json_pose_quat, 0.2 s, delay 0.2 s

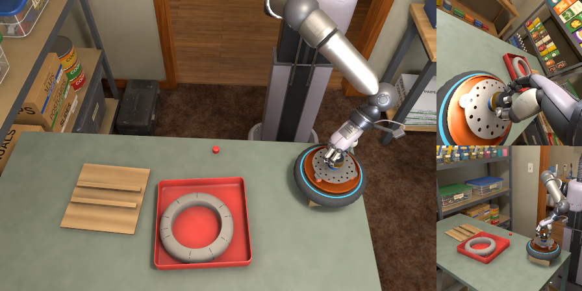R 569 -5 164, 0 0 -100, 57 -82 0, 36, tips 12 15 104, 20 64 105, 5 64 105, -9 34 50. Base. Camera 1128 -301 984, -58 -3 -81, -5 100 0
{"arm": {"position": [0.569, -0.005, 0.164], "rotation": [0.001, 0.954, 0.300, 0.002], "gripper": 0.036, "thumb": [0.012, 0.015, 0.104], "index": [0.020, 0.064, 0.105], "middle": [0.005, 0.064, 0.105], "ring": [-0.009, 0.034, 0.050]}, "base": [0.000, 0.000, 0.000]}

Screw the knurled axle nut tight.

{"arm": {"position": [0.567, -0.005, 0.165], "rotation": [0.000, 0.667, 0.745, 0.001], "gripper": 0.038, "ring": [-0.009, 0.034, 0.053]}}
